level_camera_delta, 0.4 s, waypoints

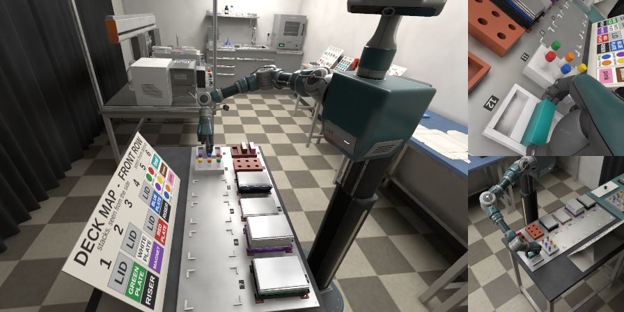R -94 567 943, 0 100 0, 11 0 -99, 66, tips 15 6 124, 24 87 125, 6 87 125, -10 40 65, -21 39 59. Base. Camera 613, 3 55 84, 100 -5 0

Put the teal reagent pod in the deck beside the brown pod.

R500486499500500500484t501517499i500490500m500492499r500500496l501501496 B500500500
